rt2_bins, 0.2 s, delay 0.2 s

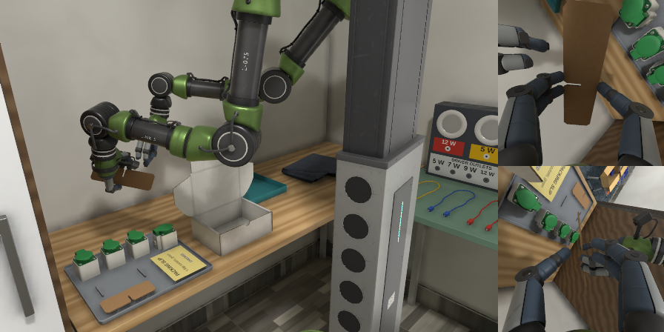R 508 254 292, -25 66 -70, -50 53 68, 30, tips 0 -24 145, 12 23 147, -12 23 147. L 524 330 255, 51 -56 -65, -25 63 -74, 47, tips 0 32 145, 12 -32 147, -12 -32 147. Base. Camera -439 856 653, 62 -70 -35, -76 -65 -3

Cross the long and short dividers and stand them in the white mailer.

0 128 128 128 128 128 128 194 128 128 128 128 128 128 128 128 128 127 127 128 128 128 128 189 128 128 128 128 128 128 128 128 128 128 128 128
